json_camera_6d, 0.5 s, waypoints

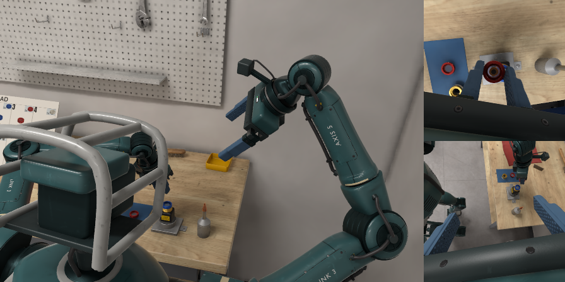R 36 -15 728, -63 47 61, 15 -70 70, 110. L -163 151 1133, 16 67 73, 86 26 -43, 31. Base. Camera 811, 4 -89 -46
{"right": {"position": [0.036, -0.015, 0.728], "rotation": [-0.761, -0.532, -0.372, 0.150, -0.702, 0.696], "gripper": 0.110}, "left": {"position": [-0.163, 0.151, 1.133], "rotation": [0.479, -0.698, 0.533, 0.863, 0.262, -0.432], "gripper": 0.031}, "base": [0.000, 0.000, 0.000]}

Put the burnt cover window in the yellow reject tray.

{"right": {"position": [0.036, -0.015, 0.729], "rotation": [-0.761, -0.531, -0.371, 0.150, -0.702, 0.696], "gripper": 0.110}, "left": {"position": [-0.274, 0.086, 1.209], "rotation": [0.260, -0.753, 0.604, 0.963, 0.159, -0.216], "gripper": 0.021}, "base": [0.000, 0.000, 0.000]}
